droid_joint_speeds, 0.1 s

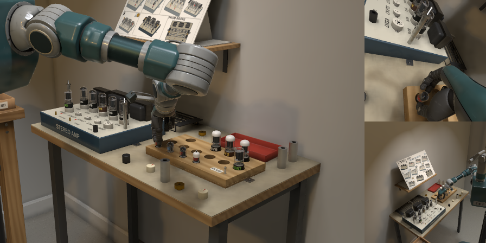R joints 22 79 -51 118 58 -35 13, 427 -257 846, -1 0 -100, 85 53 -1, 27, tips 15 28 124, 23 69 125, 6 70 125, -10 40 65, -21 39 59. Torso joints 727. Base. Camera -825 -877 1361, 87 38 -31, 40 -92 1

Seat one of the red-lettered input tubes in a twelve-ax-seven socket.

[-0.01, 0.00, 0.00, 0.01, -0.05, -0.01, 0.02, 0.68, -0.006, -0.091, 0.021, 0.004, 0.041, 0.014, 0.000, 0.039, 0.019, 0.004, 0.000, 0.029, -0.001, -0.005, 0.020, 0.000, 0.000, 0.000, 0.00]
